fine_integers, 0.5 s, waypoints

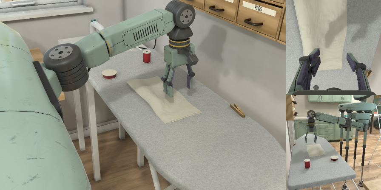R 438 -670 942, 0 -7 -100, 1 -100 7, 70. Camera -326 -158 1429, 78 -39 -49, -44 -90 1
43755,-66995,94241,30730,224,16,6964

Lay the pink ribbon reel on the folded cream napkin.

44622,-66353,95329,30739,230,18,6970
